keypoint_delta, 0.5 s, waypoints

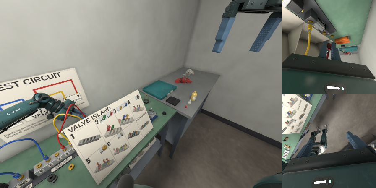R 265 36 285, 0 100 0, 99 0 13, 110. L -361 437 411, 63 74 22, -11 -19 98, 14. Base. Camera 1436, 0 55 83, 100 0 0

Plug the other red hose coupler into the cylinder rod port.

R500500500501500500501500500 L582532541503516417491503443 B500500500
